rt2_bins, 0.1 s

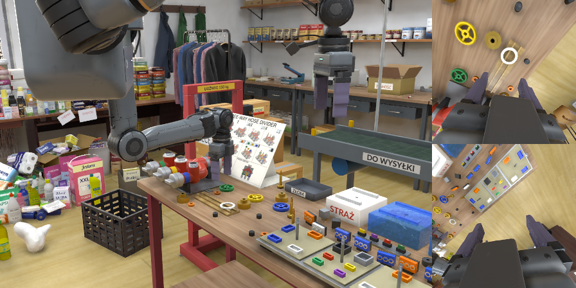R 529 -78 453, 0 0 -100, 0 -100 0, 94. L 357 440 131, 0 0 -100, -66 -75 0, 67. Base. Camera 160 -923 606, 13 96 -25, 99 -13 -2

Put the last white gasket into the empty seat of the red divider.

0 128 128 128 128 128 128 0 130 124 114 128 128 125 73 128 128 128
